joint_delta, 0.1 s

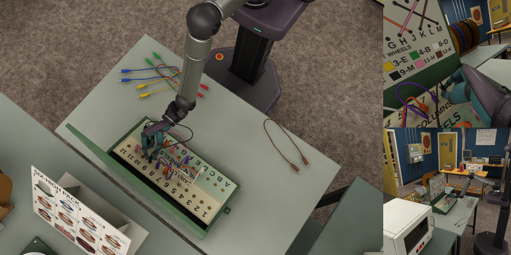R joints -1 72 3 87 9 -57 57, 751 42 937, 77 47 -43, 59 -77 23, 0, tips 16 37 125, 16 58 126, 6 45 63, -10 43 56, -22 42 51. Torso joints 790. Base. Camera 912 356 2192, -25 -20 -95, -60 80 -1

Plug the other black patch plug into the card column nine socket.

R493517496487512486487500t500516495i503484494m500500500r500500499l500500501 B500500500
